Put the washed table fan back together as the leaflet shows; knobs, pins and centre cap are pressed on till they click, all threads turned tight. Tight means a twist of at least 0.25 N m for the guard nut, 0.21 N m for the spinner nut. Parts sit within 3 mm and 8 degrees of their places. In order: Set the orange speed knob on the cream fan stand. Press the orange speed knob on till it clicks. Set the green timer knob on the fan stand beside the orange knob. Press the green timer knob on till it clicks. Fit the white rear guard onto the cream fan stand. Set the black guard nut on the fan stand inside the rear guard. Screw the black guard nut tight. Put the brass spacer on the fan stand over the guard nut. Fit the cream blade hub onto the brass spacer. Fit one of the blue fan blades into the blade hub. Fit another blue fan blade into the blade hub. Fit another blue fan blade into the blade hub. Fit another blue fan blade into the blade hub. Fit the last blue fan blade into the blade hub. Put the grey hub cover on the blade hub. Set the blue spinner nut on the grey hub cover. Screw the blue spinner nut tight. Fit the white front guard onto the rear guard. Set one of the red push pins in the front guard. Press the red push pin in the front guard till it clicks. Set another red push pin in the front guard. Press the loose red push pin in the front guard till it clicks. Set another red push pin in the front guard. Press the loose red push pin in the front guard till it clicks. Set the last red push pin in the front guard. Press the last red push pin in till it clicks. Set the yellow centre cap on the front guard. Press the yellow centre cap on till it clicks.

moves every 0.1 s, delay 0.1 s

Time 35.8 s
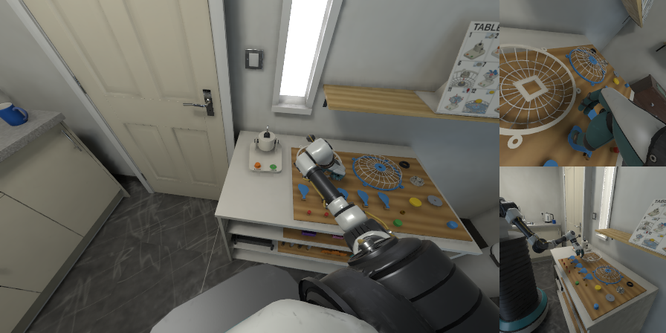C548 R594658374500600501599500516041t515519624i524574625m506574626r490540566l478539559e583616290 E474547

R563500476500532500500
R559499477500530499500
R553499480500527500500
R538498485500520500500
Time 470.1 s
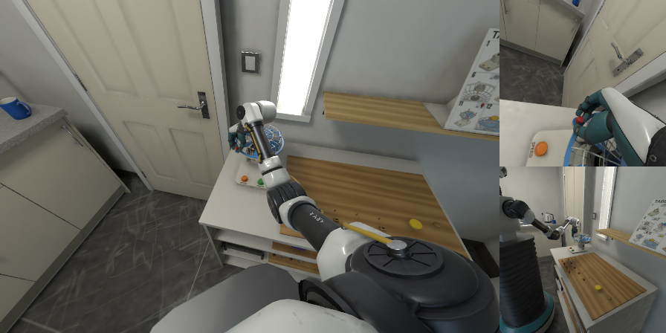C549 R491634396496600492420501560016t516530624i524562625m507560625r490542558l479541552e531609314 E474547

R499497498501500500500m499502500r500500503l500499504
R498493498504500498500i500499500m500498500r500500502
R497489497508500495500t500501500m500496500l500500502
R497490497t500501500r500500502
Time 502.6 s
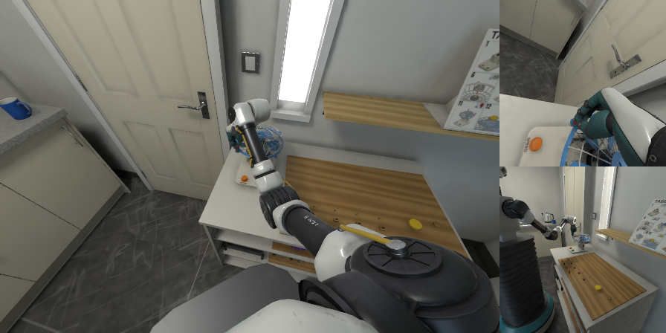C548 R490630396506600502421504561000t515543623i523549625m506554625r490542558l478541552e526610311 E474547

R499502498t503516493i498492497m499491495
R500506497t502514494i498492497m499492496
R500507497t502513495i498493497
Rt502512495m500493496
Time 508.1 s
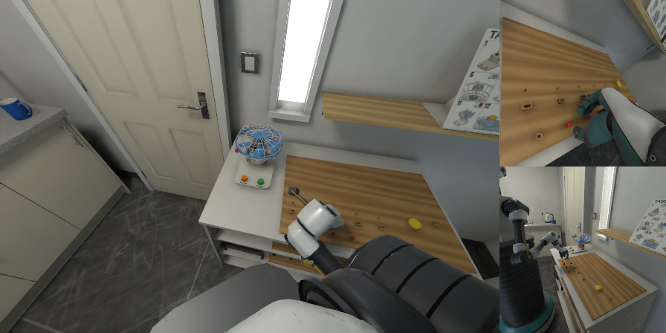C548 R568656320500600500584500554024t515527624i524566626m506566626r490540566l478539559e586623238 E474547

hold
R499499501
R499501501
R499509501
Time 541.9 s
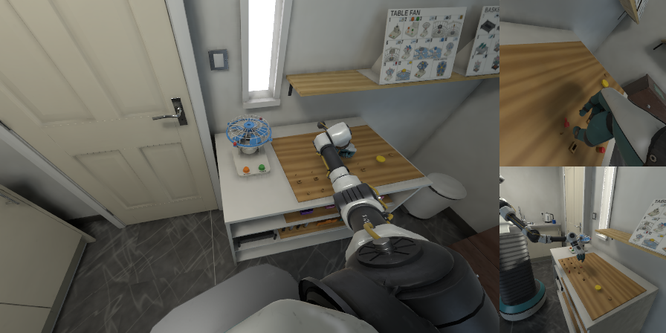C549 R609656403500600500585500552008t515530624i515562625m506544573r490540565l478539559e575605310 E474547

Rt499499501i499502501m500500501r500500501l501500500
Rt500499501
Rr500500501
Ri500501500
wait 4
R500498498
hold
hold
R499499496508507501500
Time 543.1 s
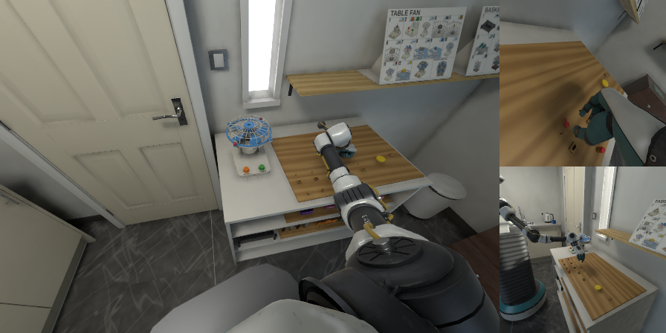C549 R609656403500600500585500552011t515529625i515565626m506543574r490540566l479539559e575605309 E474547

R499500495515514502500
R500502494521519502500
R500502495522520503500
R499503495521520503500
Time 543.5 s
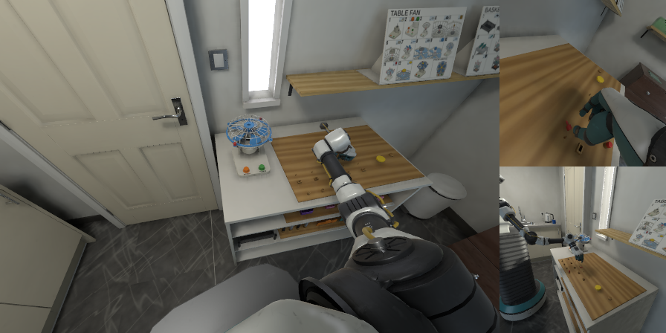C549 R610657403499598519593494536011t515529625i515565626m506543574r490540566l479539559e578608304 E474547

R498503495521520503500
R498503496521520503500
R499504495522521503500
R499504496522521503500
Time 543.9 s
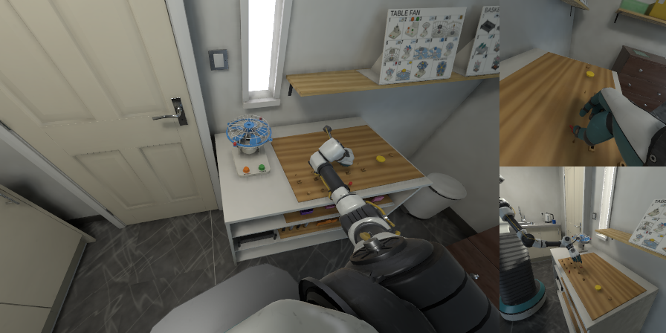C548 R610658403505588547600492505011t515529625i515565626m506543574r490540566l479539559e579614297 E474547

R499504496521521503500
R498504497521520503500
R498504497520519502500
R498502497514513502500
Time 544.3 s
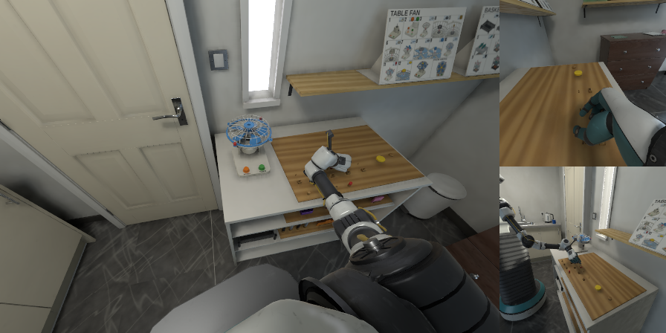C548 R610660402517573566598498478011t515529625i515565626m506543574r490540566l479539559e574617296 E474547

R499499498507506501500
hold
hold
R499505499
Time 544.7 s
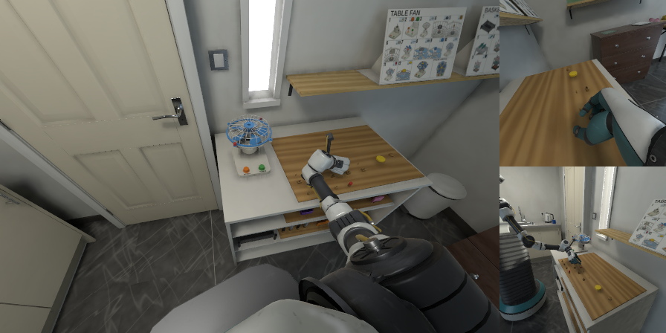C548 R610660402519569569596500473011t515529625i515565626m506543574r490540566l479539559e573618296 E474547

R499511499
R499515500
R500513500
R499508500
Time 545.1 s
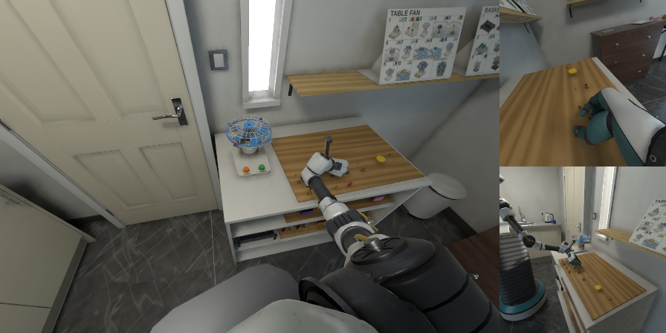C548 R610665403519569569596500473011t515529625i515565626m506543574r490540566l479539559e570618298 E474547

R499503499
hold
hold
R499505498
R498512498
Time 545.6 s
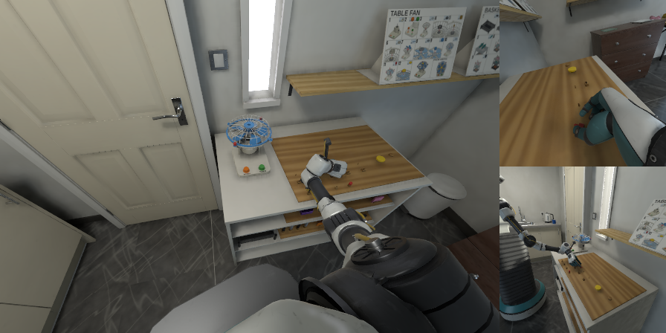C548 R610667403519569569596500473011t515529625i515565626m506543574r490540566l479539559e569618298 E474547

R498516498
R498512499
hold
hold
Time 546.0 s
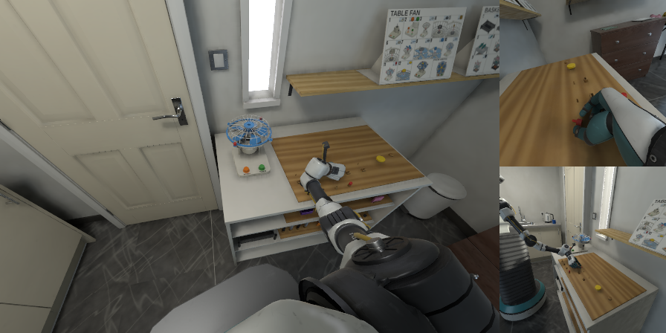C548 R610672403520569569596500473011t515529625i515565626m506543574r490540566l479539559e566618300 E474547

Rt500506500i501495500l500500501
hold
Rt500506500i501494500
Rt499506500i500494500
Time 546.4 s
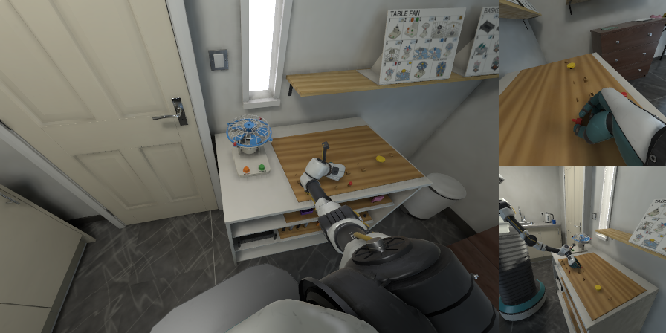C548 R610672403519570569596500473005t515532625i516562626m506543574r490540566l479539559e566618300 E474547

Rt499505500i500495500
Rt500502499i500498499
R499502498t500505498i501495498m500500499r500500499l500500499
Rm500500497r500500497l500500498
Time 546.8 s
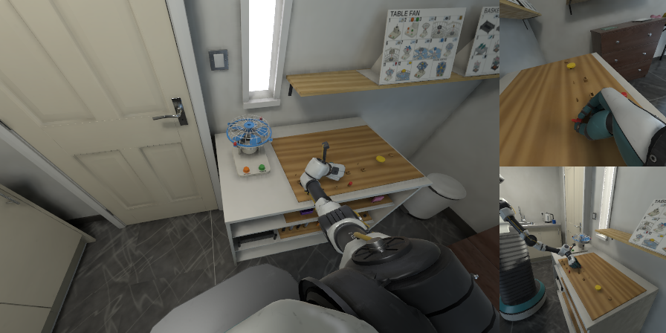C548 R610672403519570569596500473000t515536625i516558626m506543574r490540566l479539559e566618300 E474547

Rt500506498i501494498l500500497
Rm500500497r500500497
hold
Ri500495499m500500497r500501497l500501499
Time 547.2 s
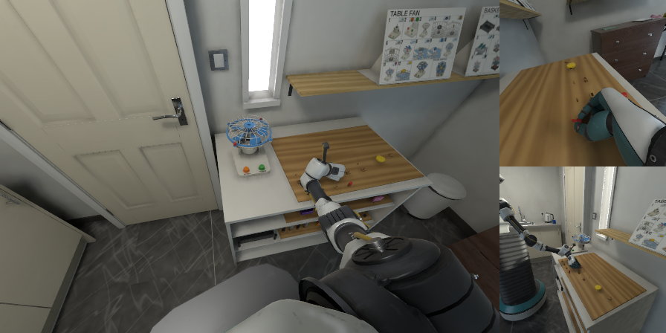C548 R610672403519570569596500473000t516536624i516557625m506544571r490540563l479539556e566618300 E474547

hold
R498500498
R498495499
R498489499
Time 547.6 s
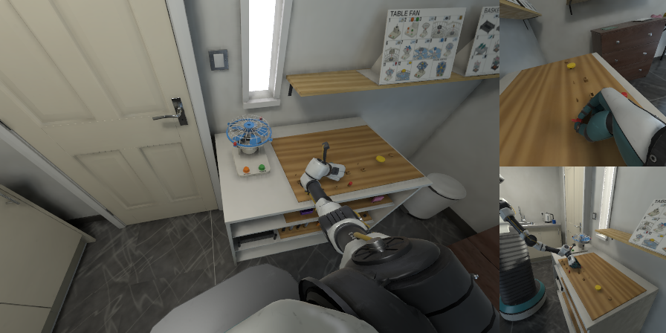C548 R610672403519570569596500473000t516536624i516558626m507544568r490542561l478540555e567618300 E474547

R499480499
R499473498
R500469498
R499469499
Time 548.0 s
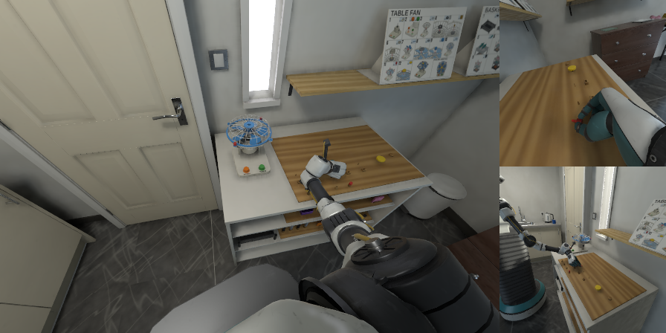C549 R609667402519570569596500473000t515536624i516558626m507544568r490541561l478540555e569618298 E474547

R499478499
hold
hold
hold
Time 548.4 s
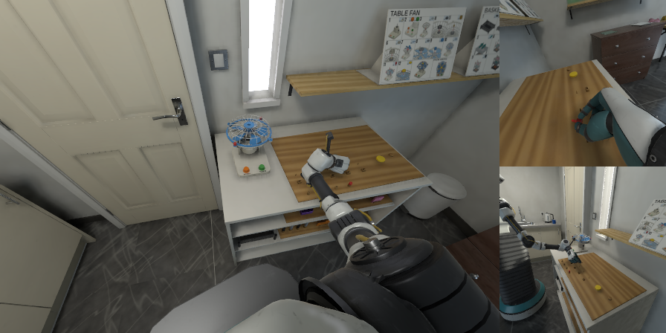C548 R609659402519570569596500473000t515536624i516558626m507544568r490541561l478540555e573618296 E474547

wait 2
R499498495493497498500
R499497491486495497500
R499497488481493496500
R498497488480492496500
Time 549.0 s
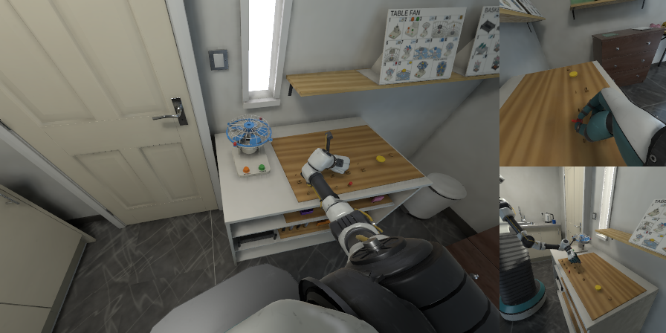C548 R609659401519574564597496476000t515536624i516558626m507544568r490541561l478540555e573618296 E474547

R498498488480492495500
R498498488480492495500
R498498488481493496500
R497498489481493496500
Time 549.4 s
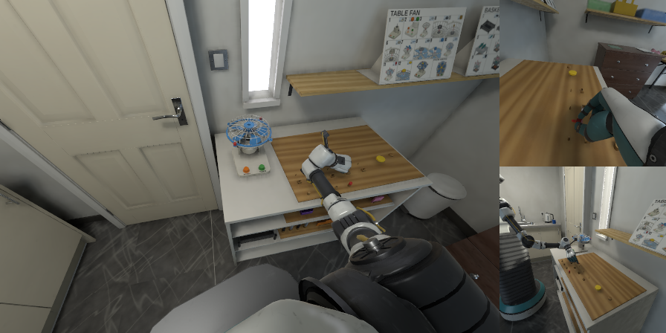C548 R609660395518589543598485490000t515536624i516558626m507544568r490541561l478540555e575617296 E474547

R497498489481492496500
R497499488480492495500
R498499488480492495500
R497499488480493495500
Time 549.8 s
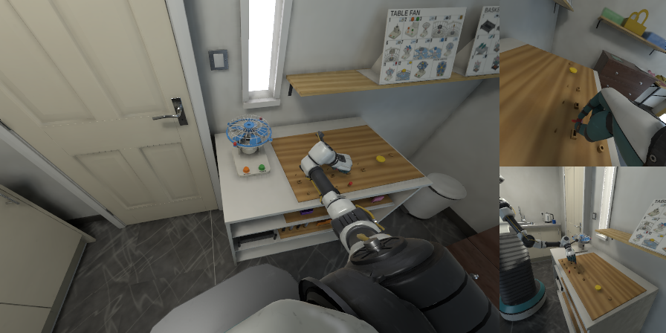C548 R608660390520596521598478504000t515536624i516558626m507544568r490541561l478540555e573616298 E474547

R497499489480493496500
R497500488481492496500
R497500488481492496500
R497500488481492496500
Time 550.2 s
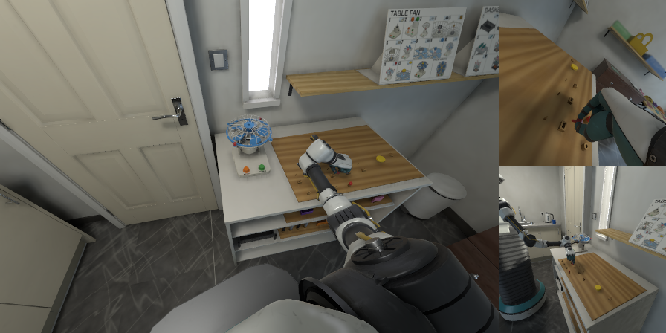C549 R607661386525597499595476520000t515536624i516558626m507544568r490541561l478540555e571616300 E474547

R497499489480493496500
R497500488480493495500
R497500488480492495500
R496501488481492496500
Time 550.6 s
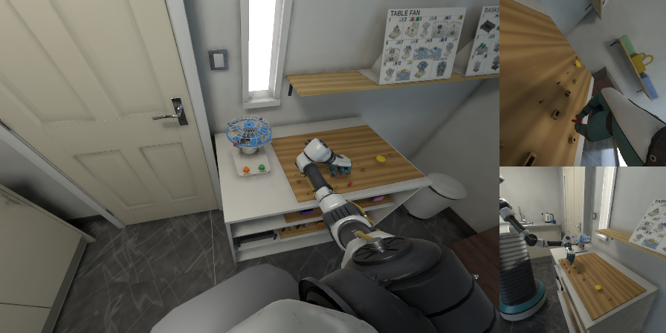C548 R607661381531592477591478535000t515536624i516558626m507544568r490541561l478540555e567616302 E474547

R497501488481492496500
R497501488481492496500
R497501487480492495500
R497501488482493496500
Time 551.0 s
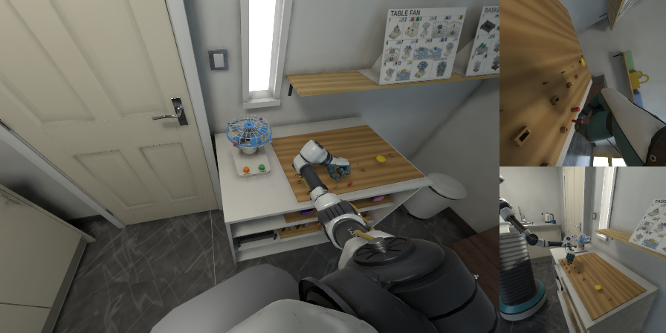C548 R606662376540582459585483549000t515536624i516558626m507544568r490541561l478540555e564616303 E474547

R497500492488495497500t500505499i501494498l500500499
R499499496494498499500
R499498498
hold
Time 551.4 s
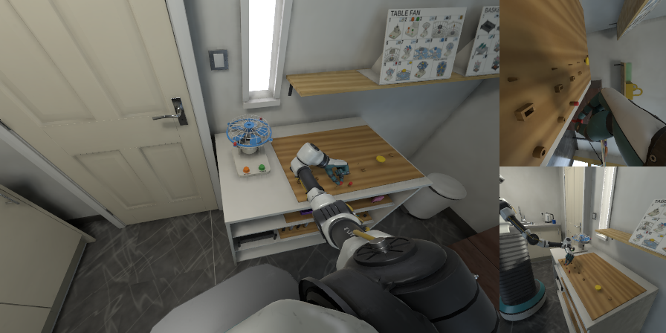C549 R606662373545574450582488556000t515535625i516557626m507544568r490541561l478540555e562616304 E474547

hold
R499502499
R499506499
R499509499
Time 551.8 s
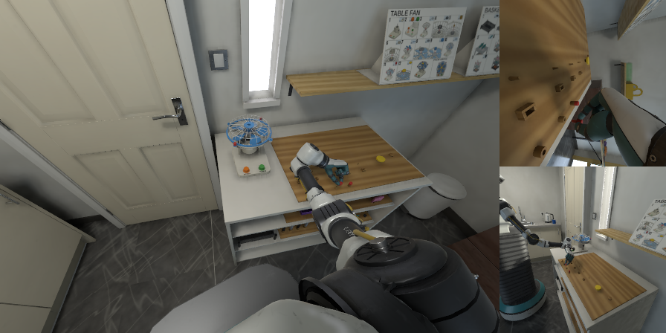C548 R606663373545574450582488556000t515535625i516557626m507544568r490541561l478540555e562616304 E474547

R499508499
hold
R499500499
hold
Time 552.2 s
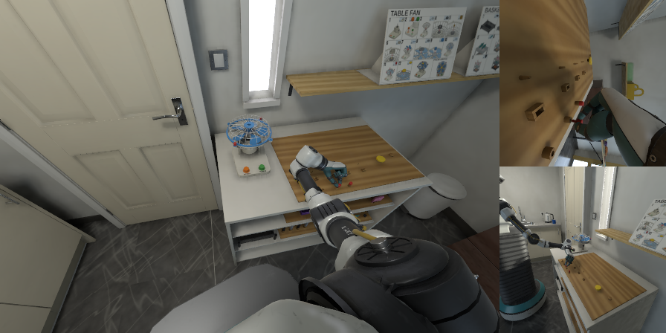C549 R605666373545574450582488556000t515535625i516557626m507544568r490541561l478540555e561616304 E474547

hold
R501499499
R501500500
R501501500
R500502500
hold
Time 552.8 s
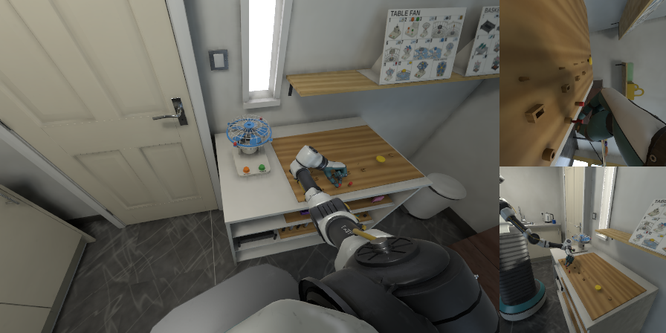C548 R606667374544574450582488556000t515539624i517553624m506544568r490541561l478540555e560616305 E474547

Ri500499500l501500500
Rt500502501i500500502m500500506r500499506l501499505
Ri500499501
Rt500503500i500497500
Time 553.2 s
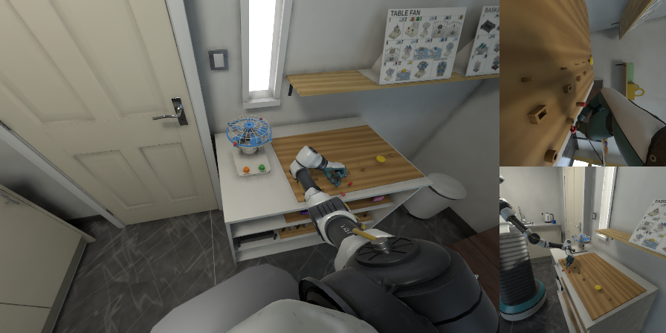C549 R606667374545574450582488556000t515540624i516553625m506543569r490541562l479540556e560616305 E474547

Rt501505499i501493498m500500501r500500501l500500501
Rt501506498i501495498m500500498r500500497l500500498
Ri501495498m500500497
Rt501506498m500500497r500500497l500500497
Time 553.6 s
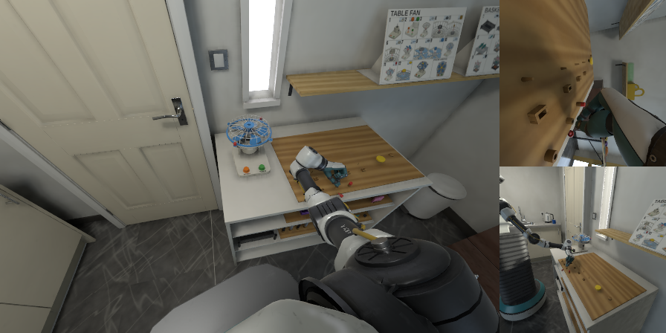C549 R606667374545574450582488556000t515541625i517552626m507544573r490540565l479539558e560616305 E474547

R500497498m500500497r500500497
R499491498m500500497r500501498l500501498
R500490499r500501498
R500492499t500504498
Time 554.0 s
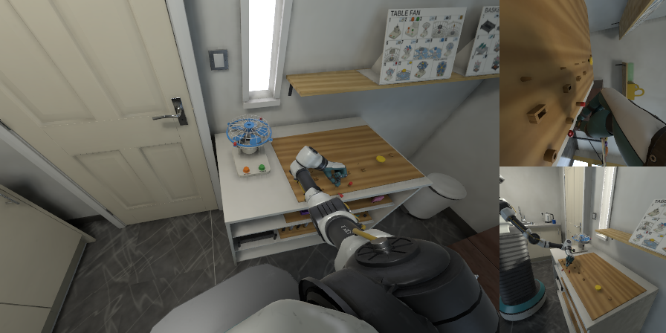C549 R606666374545574450582488556000t515541624i517552626m507544569r490541561l478540556e561616305 E474547

hold
Ri501495499
R499497499i501496499
R499492499t500499500i500501500m500500501r500500501l501500501
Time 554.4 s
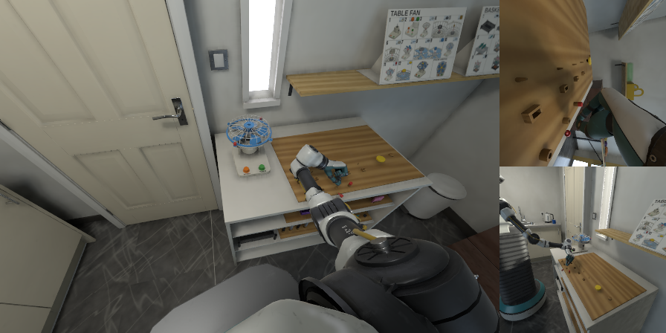C549 R606665374545574450582488556000t515541624i517552626m507544568r490541561l478540555e561616305 E474547

R499487499t500491500i499509500m500500504r500500502l501499503
R500485498t500487500i498514500m500500506
R500486498r500500502l500499503
Rr500500502
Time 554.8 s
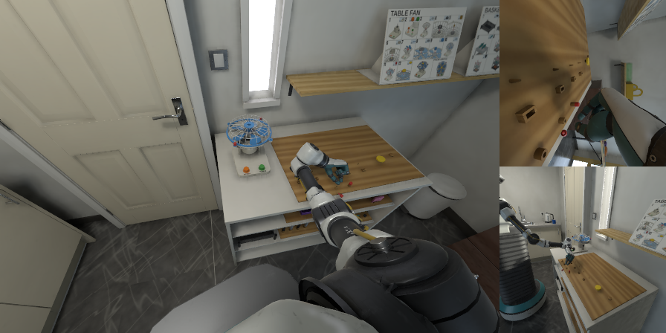C549 R606662374545574450582488556002t515534624i516559626m507543572r490541563l479539558e562616304 E474547

hold
Rr500500502
hold
Rr500499501
R501497495505502504500
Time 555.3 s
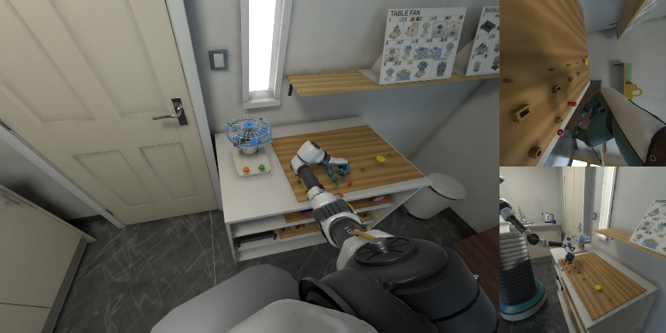C549 R606660374545574450582488556013t515527624i515566626m507544575r490541566l479539559e563616304 E474547

R503496489513505509500t501501500
R506495484519508514500
R506496481522509516500t500501500
R505496482521511515500
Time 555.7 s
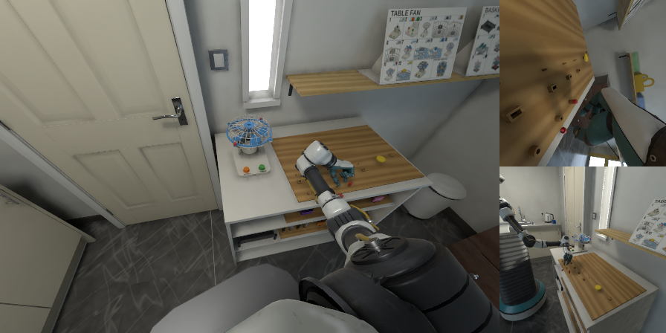C549 R607660370532586461587490548012t515528624i515566626m507544575r490540566l479539559e572617298 E474547

R503498484520515512500
R503499486519519510500
R503500487518521508500
R503500487518521508500
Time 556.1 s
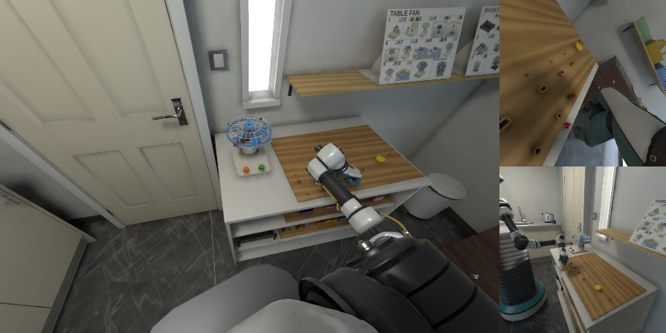C548 R608661365510598483597494525012t515528624i515566626m507544575r490540566l479539559e591612286 E474547

R503500487517521508500
R502500489514516506500
R501499494507509504500
hold
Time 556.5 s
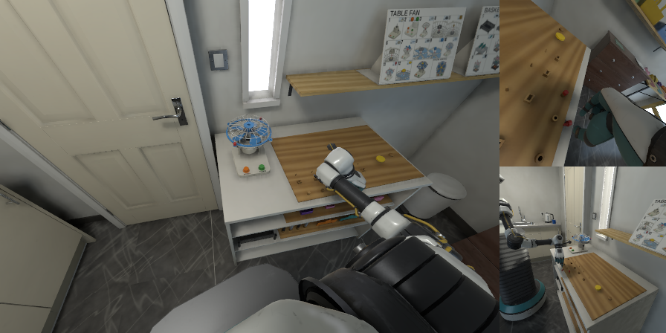C548 R608661362501600499600499504012t515528624i515566626m507544575r490540566l479539559e600607282 E474547

hold
R499498500
hold
R498498500 B500500499
R497498501 B500500497
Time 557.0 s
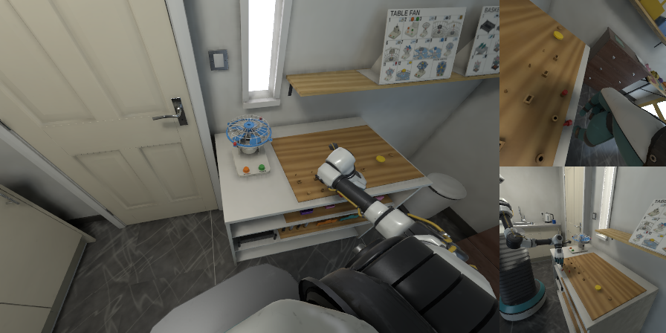C548 R609661362499600500600501503012t515528624i515566626m507544575r490540566l479539559e601605282 E474547

R495499503501499499500 B500500495
R493499504 B501500494
R491499505500498500500 B501500492
R489498506500498500500 B501500490
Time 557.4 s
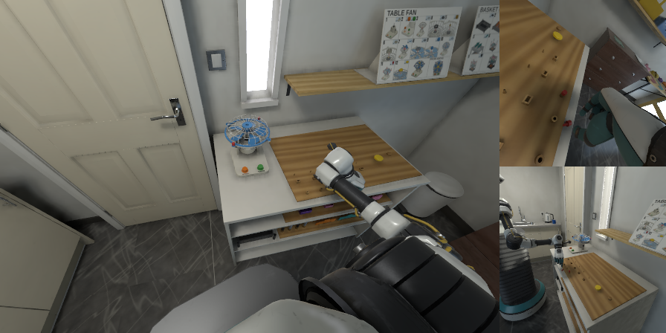C548 R607661363500600500600500504012t515528624i515566626m507544575r490540566l479539559e599607282 E474547

R488498508500497500500 B501500489
R486499508500497500500 B502500487
R485498509500497500500 B502499486
R483499510500497500500 B501499484
